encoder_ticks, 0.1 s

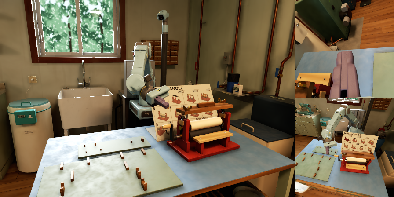R joints 25 49 1 76 87 52 59, 794 -192 259, 89 36 -28, 29 -92 -25, 0. Torso joints 575. Base. Camera 1434 -496 454, -91 33 -23, 34 94 1
2337,2605,2059,2908,3041,2645,2715,0,575,0,0,2048

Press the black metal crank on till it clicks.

2311,2638,1997,2842,2915,2747,2825,0,576,0,0,2048
